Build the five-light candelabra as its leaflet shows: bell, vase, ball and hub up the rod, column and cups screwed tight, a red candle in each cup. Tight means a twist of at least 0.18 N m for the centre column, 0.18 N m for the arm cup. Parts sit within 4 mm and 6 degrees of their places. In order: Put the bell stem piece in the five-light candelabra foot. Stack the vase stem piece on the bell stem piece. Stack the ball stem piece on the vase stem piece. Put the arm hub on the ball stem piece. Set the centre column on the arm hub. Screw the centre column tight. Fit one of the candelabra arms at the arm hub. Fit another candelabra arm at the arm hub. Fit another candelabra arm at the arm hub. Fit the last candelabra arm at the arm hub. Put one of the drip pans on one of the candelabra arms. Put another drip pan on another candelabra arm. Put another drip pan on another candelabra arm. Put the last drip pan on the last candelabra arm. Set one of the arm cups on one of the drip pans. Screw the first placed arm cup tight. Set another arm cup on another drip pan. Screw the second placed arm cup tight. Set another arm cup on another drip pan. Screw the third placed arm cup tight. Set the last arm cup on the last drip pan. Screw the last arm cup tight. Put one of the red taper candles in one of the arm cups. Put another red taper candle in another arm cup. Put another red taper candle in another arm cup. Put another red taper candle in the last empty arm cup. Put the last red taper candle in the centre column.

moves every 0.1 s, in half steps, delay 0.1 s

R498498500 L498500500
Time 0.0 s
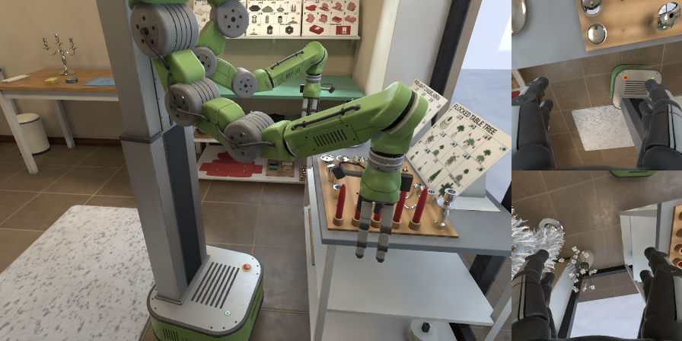C530 R561608370500600500528500596126t518426647i518574647m482574647r482426647e498572407 L558615558500600500472500404126t518574647i518426647m482426647r482574647e488572534

R496502502
R488518501498498504500
R476546502497494512500 L498498502
R464574504495490518500e487526515
R447604507492484524500e476536525
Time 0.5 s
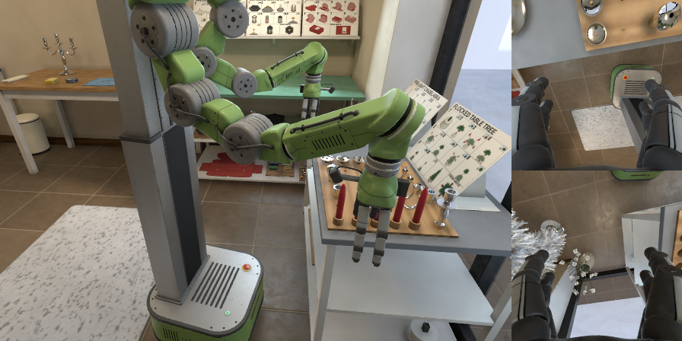C530 R559612371496600499526502596126t518426647i518574647m482574647r482426647e498574408 L558615558500600500472500404126t518574647i518426647m482426647r482574647e488572534

R431630510490480527500e464544532
R417650515488474529500e455552537
R407662520488470527500e445554543
R392674527490466527500e437556546
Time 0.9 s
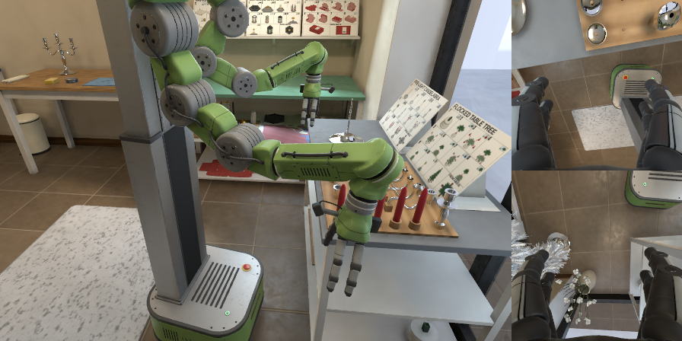C530 R545638372478597491511512599126t518426647i518574647m482574647r482426647e491583414 L558615558500600500472500404126t518574647i518426647m482426647r482574647e488572534

R381680538490462523500e427554549
R373678548493460520500e419550551
R364674557497460514500e413544550
R355664567501462508500e407536548
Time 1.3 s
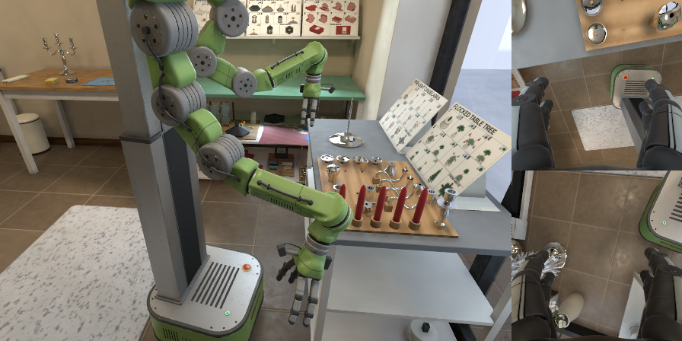C530 R521675379465591478483517597126t518426647i518574647m482574647r482426647e477593423 L558615558500600500472500404126t518574647i518426647m482426647r482574647e488572534

R353646573504466504500
R355628575506470502500
R363608573508474499500
R377586568508480497500
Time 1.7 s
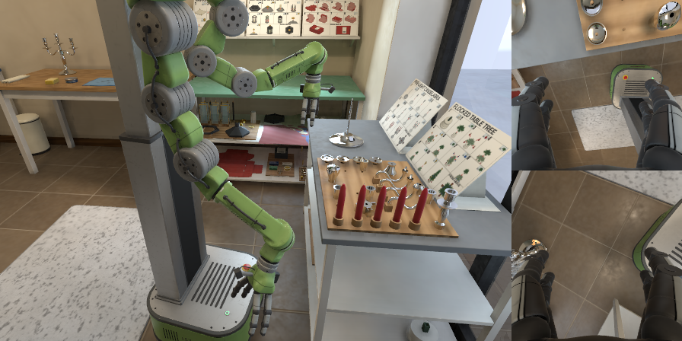C530 R492706393465589472459513590126t518426647i518574647m482574647r482426647e459600432 L558615558500600500472500404126t518574647i518426647m482426647r482574647e488572534

R394564559508484497500
R417546545508488497500
R444528530
R469514516502496498500
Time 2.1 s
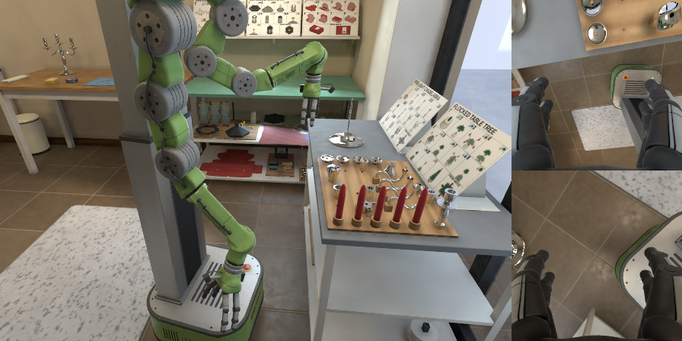C530 R470721405470591473448508585126t518426647i518574647m482574647r482426647e446601437 L558615558500600500472500404126t518574647i518426647m482426647r482574647e488572534

hold
hold
hold
hold
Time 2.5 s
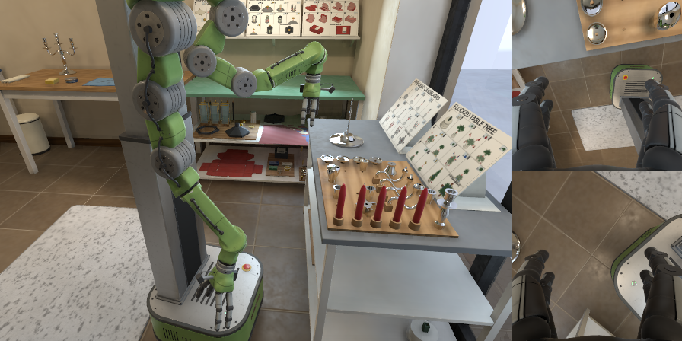C530 R466723407471592473446508584126t518426647i518574647m482574647r482426647e443601438 L558615558500600500472500404126t518574647i518426647m482426647r482574647e488572534

Le502510500
Re494502502 Le504520502
hold
hold
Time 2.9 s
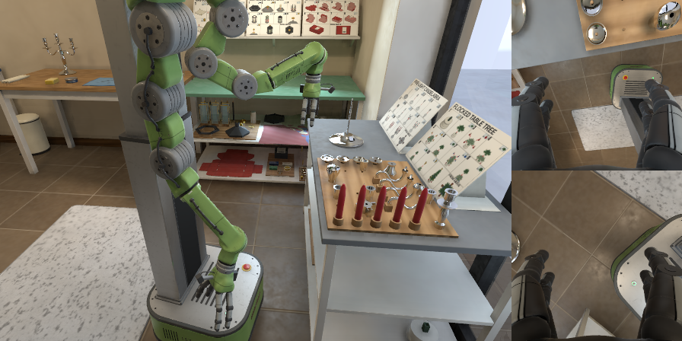C530 R466722407471592473446508584126t518426647i518574647m482574647r482426647e443602438 L558615558500600500472500404126t518574647i518426647m482426647r482574647e488574534

hold
B500501499
B502505490
B506514475
B510523459
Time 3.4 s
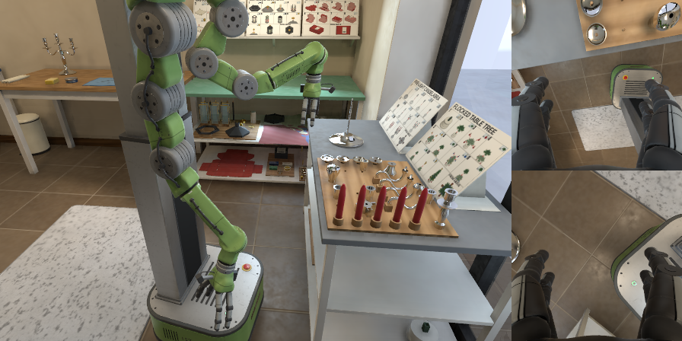C530 R466723408471592473447508585126t518426647i518574647m482574647r482426647e443602439 L559615558500600500471500404126t518574647i518426647m482426647r482574647e489574534

B514531445
B516536435
B518539429
B518540428
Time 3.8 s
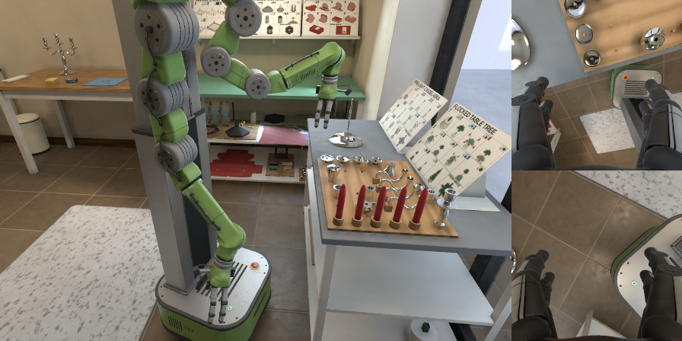C530 R462722415467592478460508591126t518426647i518574647m482574647r482426647e444602449 L576615550500600500457500410126t518574647i518426647m482426647r482574647e504574537

B518538431
B516533439
B513526451
B508519466
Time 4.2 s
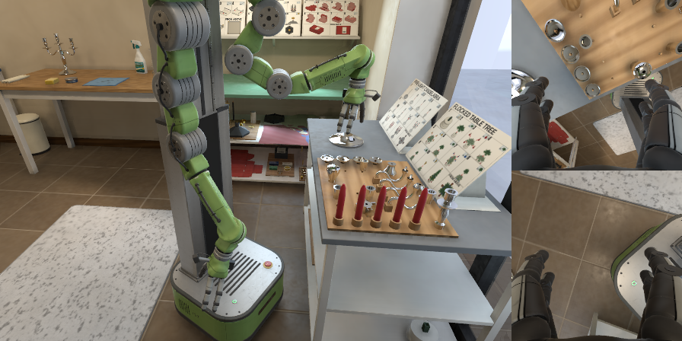C530 R459722426463592484479508597126t518426647i518574647m482574647r482426647e448602463 L598615536500600500440500420126t518574647i518426647m482426647r482574647e524574537

B504510482
hold
hold
hold
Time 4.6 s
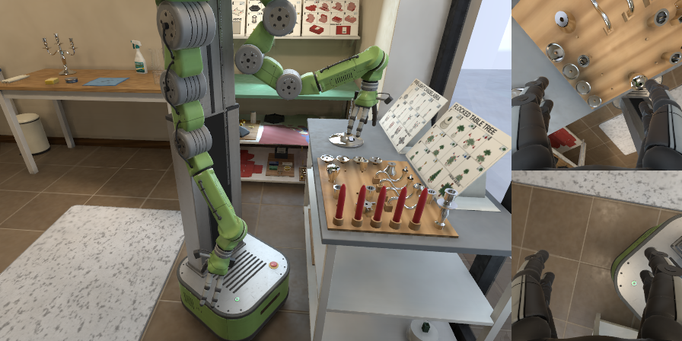C530 R459722430462592487485508599126t518426647i518574647m482574647r482426647e450602467 L605615530499600500435500424126t518574647i518426647m482426647r482574647e531574536

hold
hold
hold
hold
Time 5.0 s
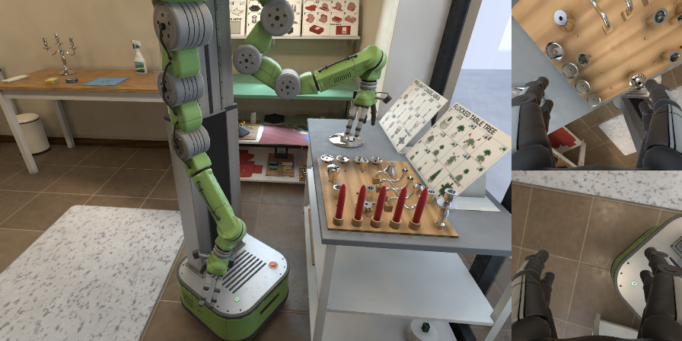C530 R458723429463592487485508599126t518426647i518574647m482574647r482426647e450602467 L604615530500600500435500424126t518574647i518426647m482426647r482574647e531574536

hold
L518514497t500499500i500501500m500501500r500499500
L540534497500502500500t500493500i500507500m500507500r500493500
L565552494500504500500t500488500i500512500m500512500r500488500
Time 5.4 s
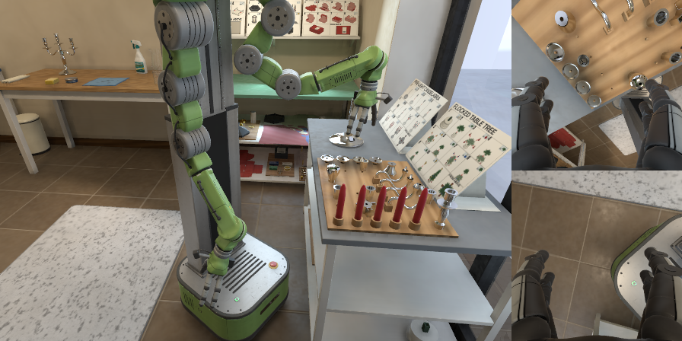C530 R459722429463592487485508599126t518426647i518574647m482574647r482426647e450602467 L605616530500600500435500424126t518574647i518426647m482426647r482574647e532575536

L579562493500504498500t500489500i500512500m500512500r500488500
L587566492500504498500t500491500i500511500m500511500r500489500
L587568492498504496500t500494500i500511500m500511500r500489500
L585566491498504496500t500495500i500511500m500511500r500489500
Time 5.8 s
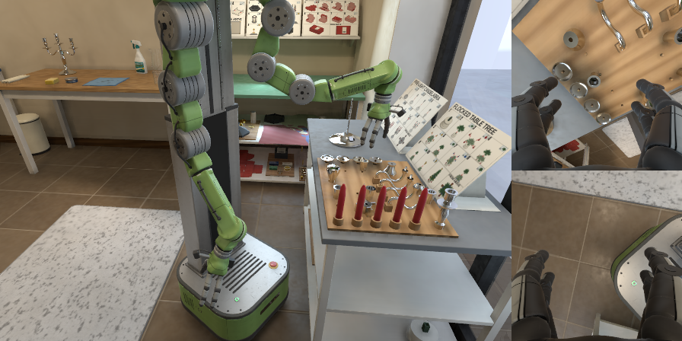C530 R459722429462592487485508599126t518426647i518574647m482574647r482426647e450602467 L621628528498600501433499426105t518561647i518440647m482440647r482560647e546579534

L583564493500504496500t500495500i500511500m500511500r500489500
L572552495500504496500t500493500i500511500m500511500r500489500
L557540494500504496500t500492500i500511500m500511500r500489500
L530520496t500492500i500511500m500511500r500488500
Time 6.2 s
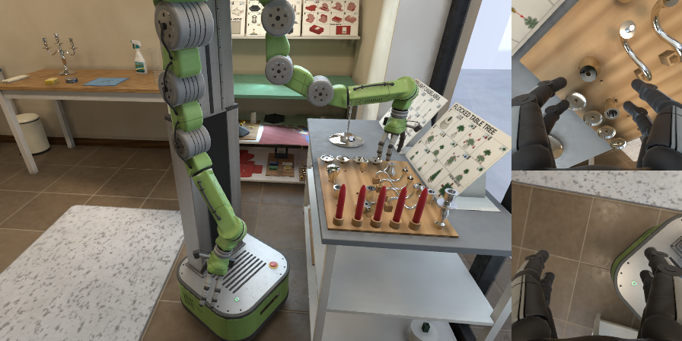C530 R459722429462592487485508599126t518426647i518574647m482574647r482426647e450602467 L638642527498600500431499427086t518554647i518453647m482453647r482547647e562580533

L508506499t500491500i500512500m500512500r500488500
Lt500491500i500512500m500512500r500488500
Lt500491500i500512500m500512500r500488500
Lt500490500i500507500m500507500r500495500
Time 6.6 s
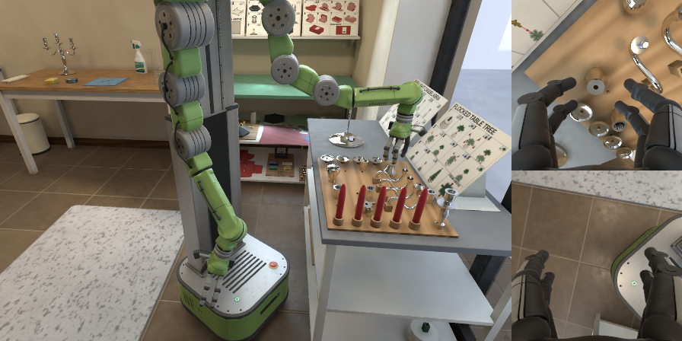C530 R459722429462592487485508599126t518426647i518574647m482574647r482426647e450602467 L642645526499600500431500428061t518543647i518466647m482466647r482534647e565579533

Lt500488500i500506500m500506500r500494500
Lt500488500i500504500m500504500r500496500
Lt500498499i500505499m500505499r500495499
Lt500490497i500517495m500517495r500482495
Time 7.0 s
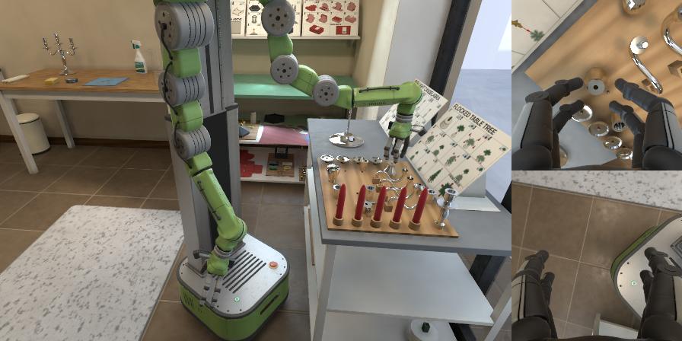C530 R459722429462592487485508599126t518426647i518574647m482574647r482426647e450602467 L642645526500600500431500428040t518530647i518474647m482474647r482526647e565579533

L498500502t500496500i500501500m500501500r500499500
L498510502t500492499i500508498m500508498r500492498
L498522502t500500501i500492502m500492502r500508502
L496538504500500498500
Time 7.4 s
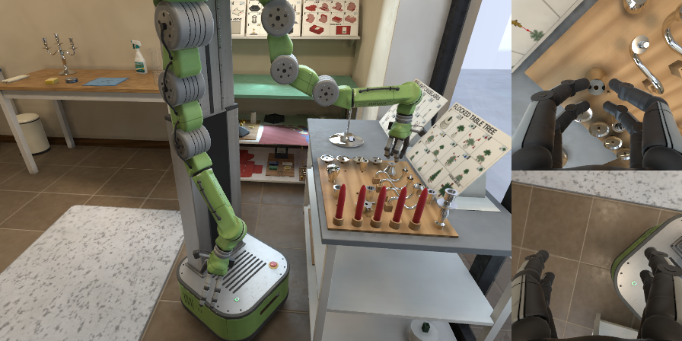C530 R459722429462592487485508599126t518426647i518574647m482574647r482426647e450602467 L642646526500600500431500428026t518523646i518482645m482482645r482518645e565580533

L496544504t500498501i500500502m500500502r500499502
L496542504t500496501i500503501m500503501r500497501
L498528502
L498514502t500495500i500506500m500506500r500494500
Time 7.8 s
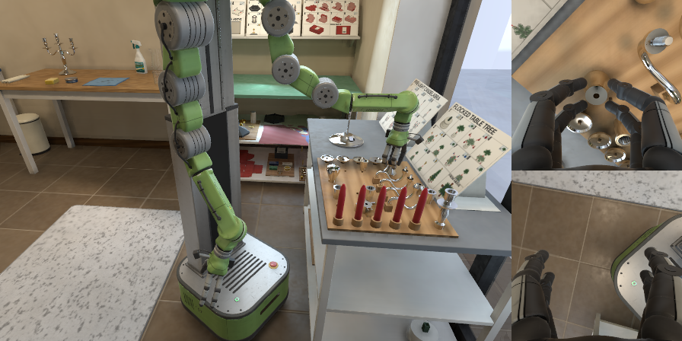C530 R459722429462592487485508599126t518426647i518574647m482574647r482426647e450602467 L641654527500600500431500428025t518521647i518480647m482480647r482519647e565582533

L498502500t500494500i500506500m500506500r500494500
Lt500494500i500506500m500506500r500494500
Lt500495500i500506500m500506500r500499500
Lt500494499i500501499m500506499
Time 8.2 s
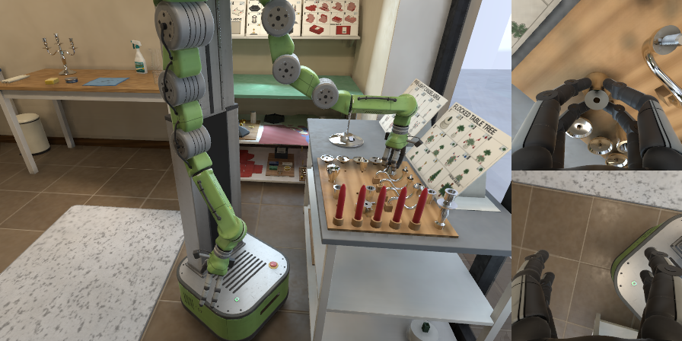C530 R459722429462592487485508599126t518426647i518574647m482574647r482426647e450602467 L641656527500600500431501428013t518514647i518485647m482486647r482514647e565582533

Lt500494499m500507499r500501499
Lt500494499m500507499
Lt500494500
Lm500507499
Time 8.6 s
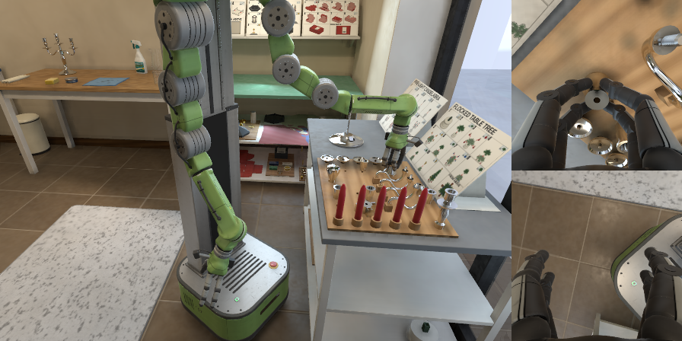C530 R459722429462592487485508599126t518426647i518574647m482574647r482426647e450602467 L641656527501600500430501428009t519511647i518486647m482489648r482515647e565582533

Lt499497498i500502499m500506497r500497499
L498492500t499491496i500511496m500514494r500489496
L498466502t499486493i500518493m500522490r500481493
L497436508498502500500t499484492i500520491m500524488r500480491e494494504
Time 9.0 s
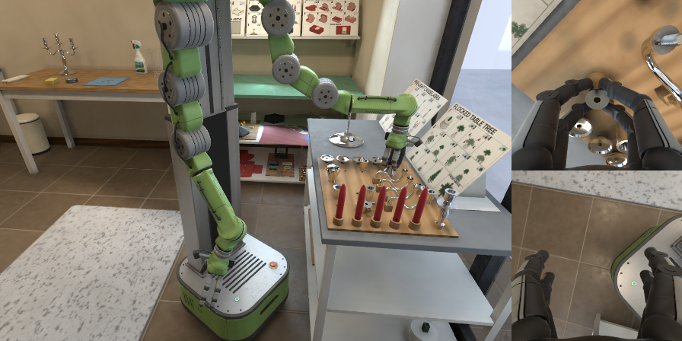C530 R459722429462592487485508599126t518426647i518574647m482574647r482426647e450602467 L641656527500600500430501428006t519510647i518488646m482490647r482513646e565582533

L492410524498504500500i500517492r500483492e491492509
L485400541500506500500
L482400559500506500500
L477410571500506502500
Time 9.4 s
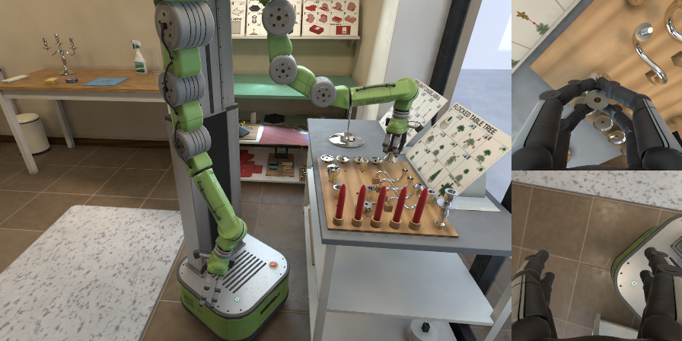C530 R459722429462592487485508599126t518426647i518574647m482574647r482426647e450601467 L640640532501600500429501430000t520506646i518491645m482494647r482510645e562581535

L475416581500506502500
L472424588502506502500
L472430594502506502500
L472436596500506502500
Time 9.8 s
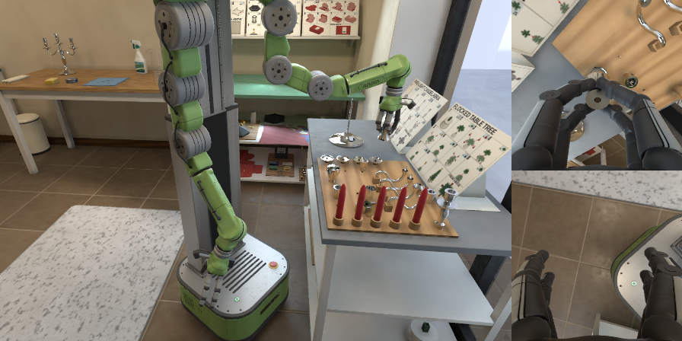C530 R459722429462592487485508599126t518426647i518574647m482574647r482426647e450601467 L635623548501600500426501433000t520506646i518491645m482494647r482510645e559576541

L470440598500506500500
L467442600500506500500
Re500502500 L467444600502506500500e494452536
Re500502500 L467450602502506502500e494442536
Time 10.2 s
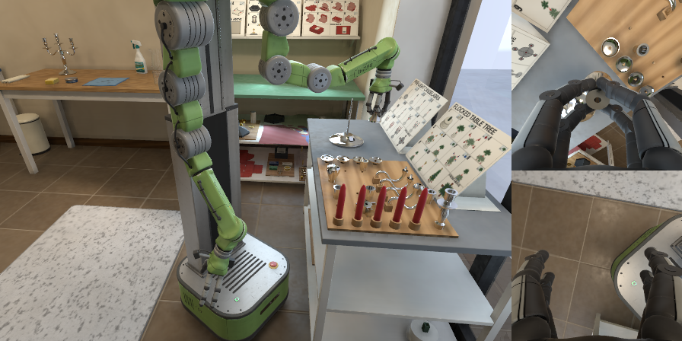C530 R459722429462592487485508599126t518426647i518574647m482574647r482426647e450601467 L629611568501600499423500436000t520506646i518491645m482494647r482510645e558570548

Re500502500 L467454602502506502500e498444538
L467456604500506500500e501458542
Re500500500 L467460606500506500500e501462544
L467466608502506500500
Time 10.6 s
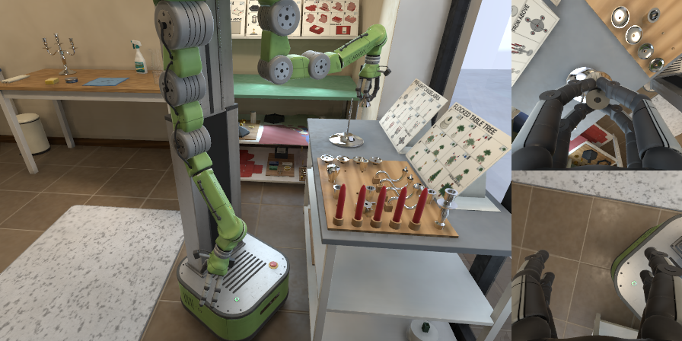C530 R459722429462592487485508599126t518426647i518574647m482574647r482426647e450601467 L622601592501600499420500440000t520506646i518491645m482494647r482510645e557558558

L467476608502506500500
L469484604502506500500
L472488588
L480492565502502500500
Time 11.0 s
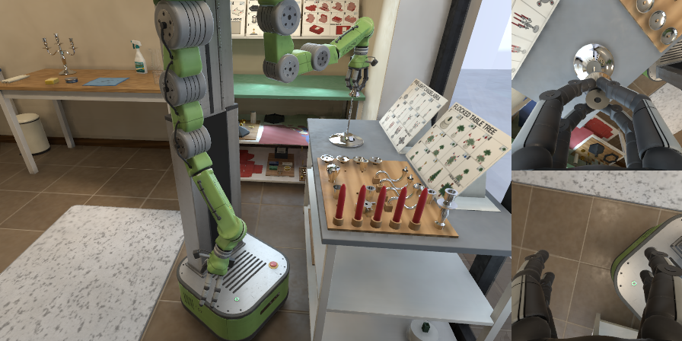C530 R459722429462592487485508599126t518426647i518574647m482574647r482426647e450602467 L617597612500600499418500443000t520506646i518491645m482494647r482510645e558555567

L488496533
hold
hold
hold
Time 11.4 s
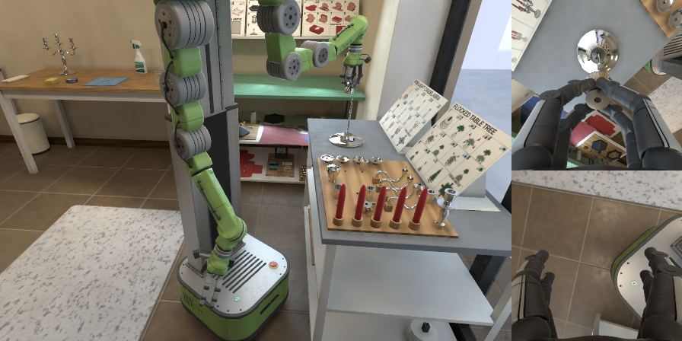C530 R459722430462592487485508599126t518426647i518574647m482574647r482426647e450601467 L614596621500600499417500444000t520506646i518491645m482494647r482510645e559554571

hold
hold
hold
L496496498
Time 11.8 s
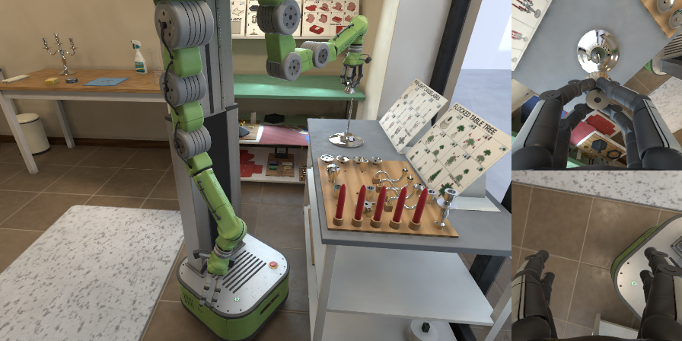C530 R459722429462592487485508599126t518426647i518574647m482574647r482426647e450601467 L614596621500600500417500444000t520506646i518491645m482494647r482510645e559554571

hold
hold
hold
L507506482502502498500
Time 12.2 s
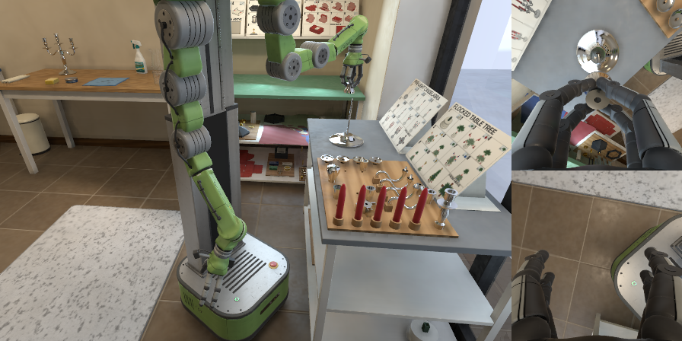C530 R459722429462592487485508599126t518426647i518574647m482574647r482426647e450601467 L614596620500600500417500444000t520506646i518491645m482494647r482510645e559554571

L514514467504502496500
L514522465504500496500
L510522475
L505516486502500500500
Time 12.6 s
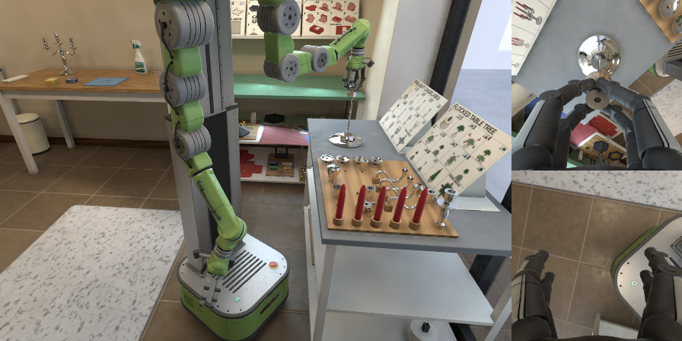C530 R459722429462592487485508599126t518426647i518574647m482574647r482426647e450601467 L617600615502600502417503445000t520506646i518491645m482494647r482510645e558557567

hold
hold
hold
hold
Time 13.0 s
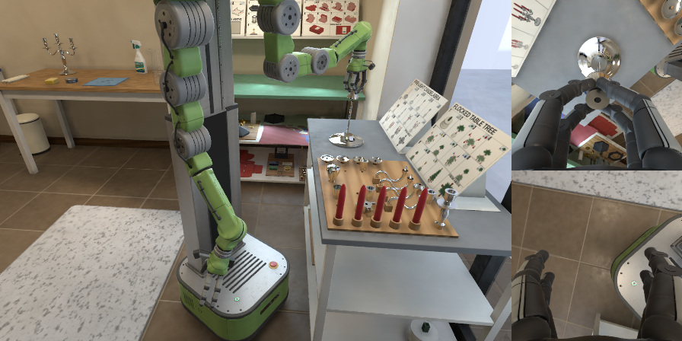C530 R459722429462592487485508599126t518426647i518574647m482574647r482426647e450601467 L618601614502600503417503445000t520506646i518491645m482494647r482510645e558559566

hold
hold
L496496498
hold
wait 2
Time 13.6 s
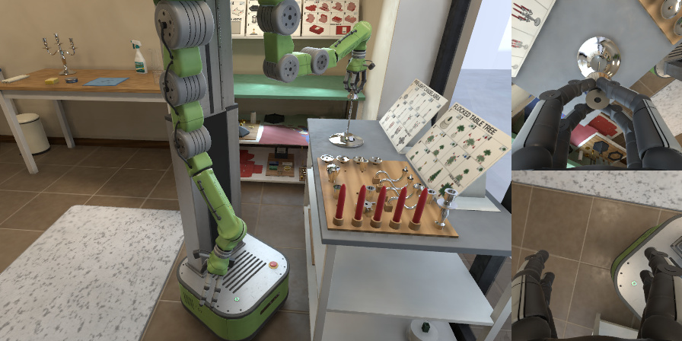C530 R459722429462592487485508599126t518426647i518574647m482574647r482426647e450601467 L617601614502600503417503445000t520506646i518491645m482494647r482510645e558559566

L498498500
L500502500
L500510500
L498516500
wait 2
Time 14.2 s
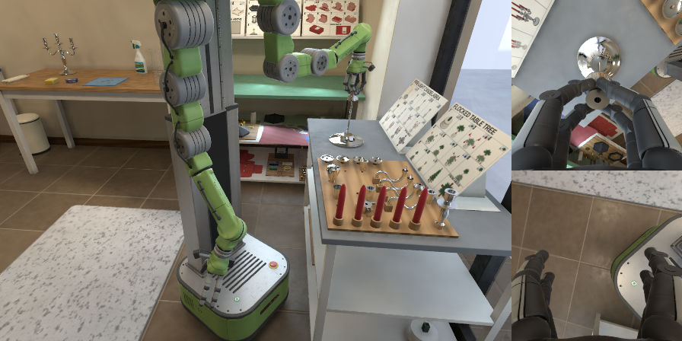C530 R459722429462592487485508599126t518426647i518574647m482574647r482426647e450601467 L618603614502600503417503445000t520506646i518491645m482494647r482510645e558560566

hold
L498514498t498490496i500512495m500516492r500488495
L498530498t498492497i500510497m500513494r500490497
L498546498t498493497i500507497m500511495r500493497e496532498
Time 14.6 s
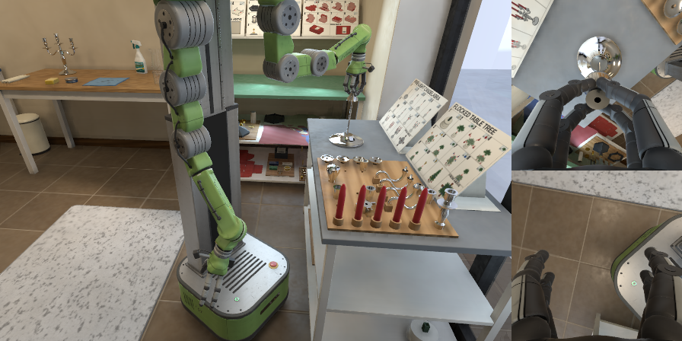C530 R459722429462592487485508599126t518426647i518574647m482574647r482426647e450601467 L617605614502600503417503445000t520506646i518491645m482494647r482510645e558561566

Re500502502 L498550500502500500500t498494498i500506498m500509496r500494498e496538496
L500550496514500507500r500495498
L503544492525500516500t498495498i500505499m500508497
L503542490533500520500r500496499
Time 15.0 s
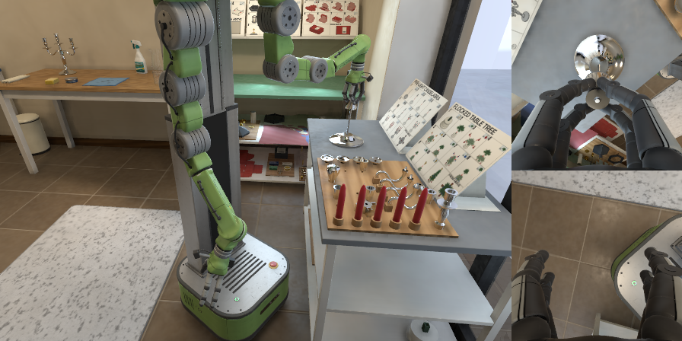C530 R459722429462592487485508599126t518426647i518574647m482574647r482426647e450602467 L618615614500600506417503445000t520507647i518491645m482494647r482510646e557568565

L503544490533500522500i500504498m500508496
L503548490533500522500i500504499m500508496
L503552490533500520500t498497499
L503566492523500514500r500495498
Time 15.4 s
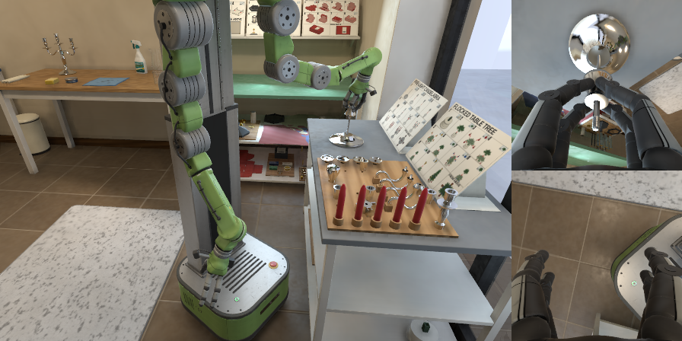C530 R459722429463592487485508599126t518426647i518574647m482574647r482426647e450602467 L618623613485595527416503445000t521505645i518489646m482491649r482512647e561573559

L502582496
L500584498
L498574498
L498560498m500512494
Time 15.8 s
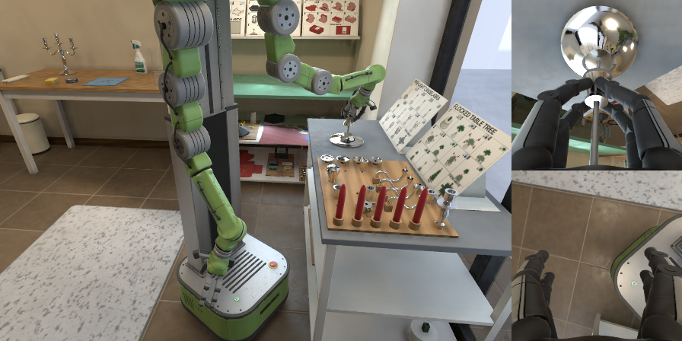C530 R459722429463592487485508599126t518426647i518574647m482574647r482426647e450602467 L618637613480592535416503445002t521505645i518487647m482488650r482513648e562577557

L498550498
L498538496
L498528498t498499500r500494497
Lt498504501i500502498m500506496r500498498
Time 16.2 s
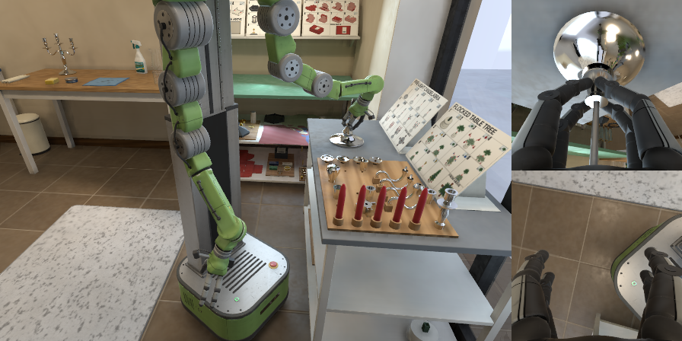C530 R459722429463592487485508599126t518426647i518574647m482574647r482426647e450602467 L618647613480591535416503446002t521504645i518487647m482488650r482513648e562579557

Lt498514502i500494499m500495497r500506499
Lt498520502i500488500m500487497r500512499
L498506496t498522502i500486500m500486497r500512499
L498500498502500502500t498514501i500491501m500488499r500510500
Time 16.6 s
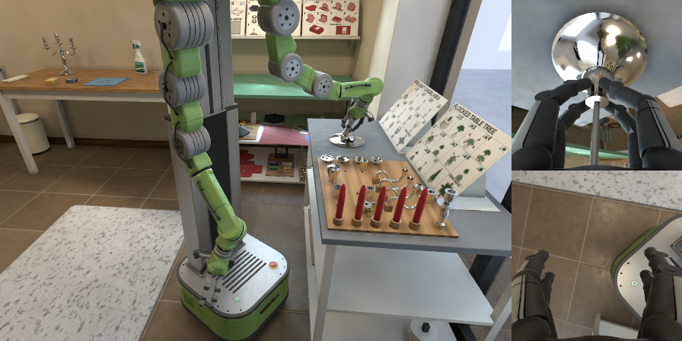C530 R459722429462592487485508599126t518426647i518574647m482574647r482426647e450602467 L618649613480591536416503446016t520515646i518483646m482483648r482518647e562580557

Lt499505500i500496500m500495500r500504500
Lt499500500r500501500
Lm500501500
hold
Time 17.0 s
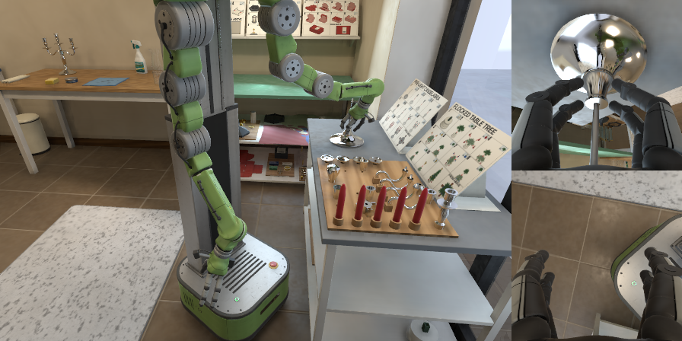C530 R459722429462592487485508599126t518426647i518574647m482574647r482426647e450602467 L618649613479591536416503446037t518527646i518474647m482473647r482527647e563580557

hold
hold
L503476490
L507454480
L512440475
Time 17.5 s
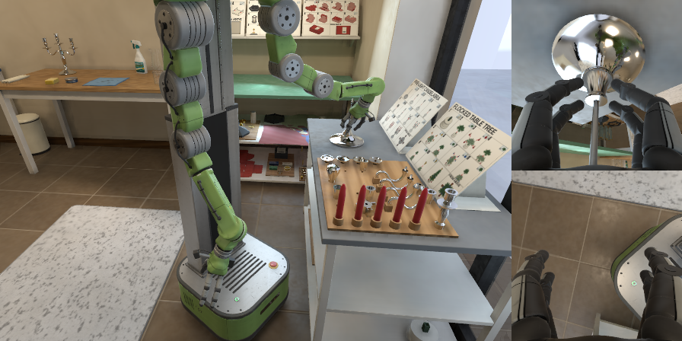C530 R459722429462592487485508599126t518426647i518574647m482574647r482426647e450602467 L619646612479591537416503446037t518526646i518474647m482474647r482527647e563579557

L512440469t500503500i500496500m500497500r500503500
L508460442498500500500t500509500i500491500m500491500r500509500
L504484412494500498500t500509500i500491500m500491500r500509500
L497500396492500497500i500493500m500493500
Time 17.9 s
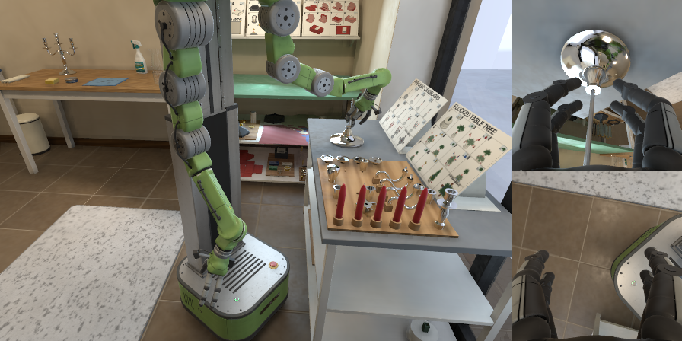C530 R459722429462592487485508599126t518426647i518574647m482574647r482426647e450602467 L621637602480591536416503446047t518532646i518469647m482469647r482531647e562577553

L495500389490500495500
L489502389490500495500
L485502389488500495500e466510466
L481502391488500495500
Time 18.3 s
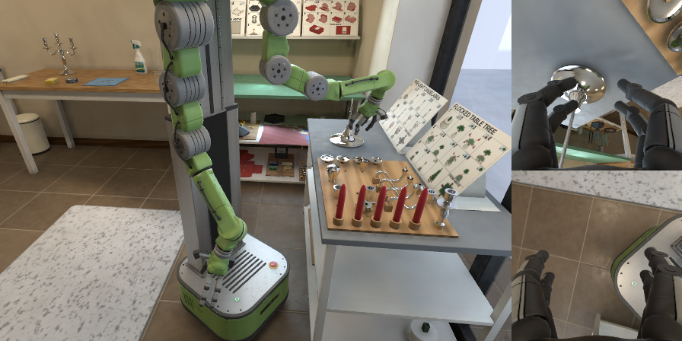C530 R459722429462592487485508599126t518426647i518574647m482574647r482426647e450602467 L620637579484594531416503446055t518536646i518464647m482465647r482535646e556578545

L481500391488500495500
L479502390488502495500
L477502390488502495500
L475502390488500497500
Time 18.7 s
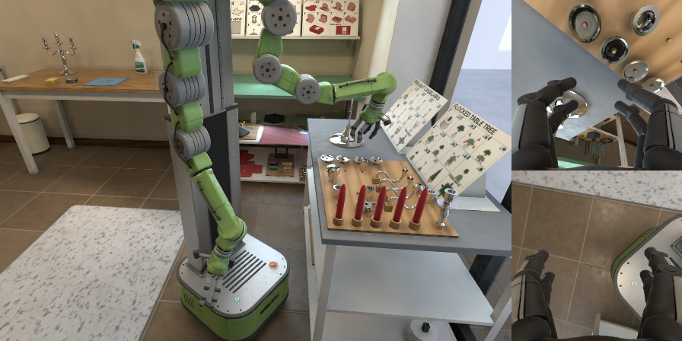C530 R459722429462592487485508599126t518426647i518574647m482574647r482426647e450602467 L617637556488596524415503447055t518536646i518464647m482464647r482536646e548580538

L475500390488500497500
L475502392488500495500
L475502392488500495500
L475502392488500495500
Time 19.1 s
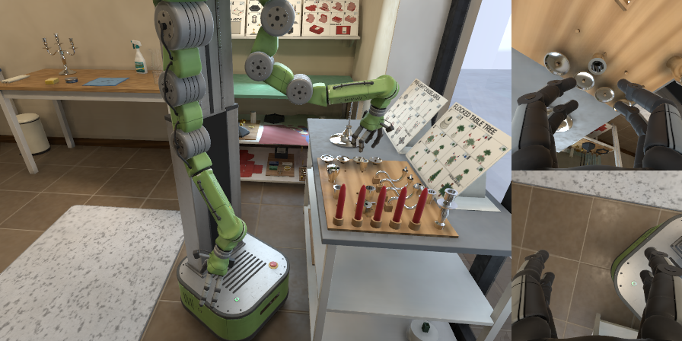C530 R459722429462592487485508599126t518426647i518574647m482574647r482426647e450602467 L612637534492598518415502447055t518536646i518464647m482464647r482536646e542578534

L475502392488500495500e485502485
L473502390488500495500e487504483
L473502390488502497500e491500483
L475500390488502495500e495498482
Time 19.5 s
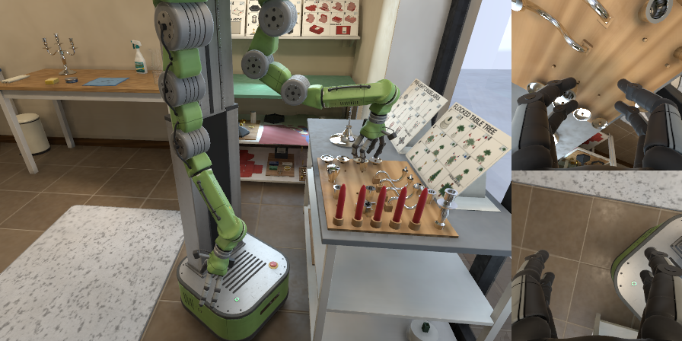C530 R459722429462592487485508599126t518426647i518574647m482574647r482426647e450602468 L607638511495599511415502448055t518536646i518464647m482464647r482536646e538579531

L475502392488500495500e497500482
L475502394488500495500e501498480
L475502396488500495500e503498478
L478500408490500495500e503500478
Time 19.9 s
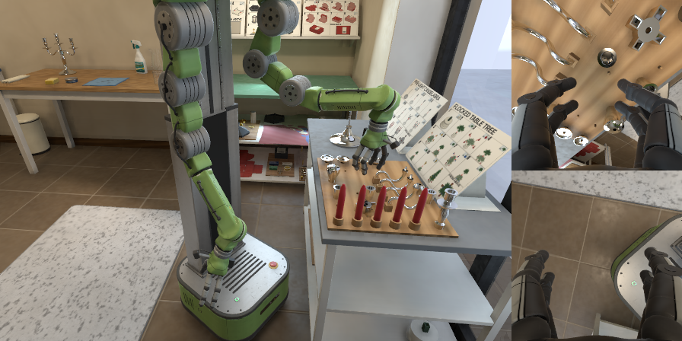C530 R459722429462592487485508599126t518426647i518574647m482574647r482426647e450602468 L602638489499600504414501448055t518536646i518464647m482464647r482536646e537578527

L483500429492502497500e505500482
L488500461e503500490
L495500486496500500500e500500498
L498500500e500502502
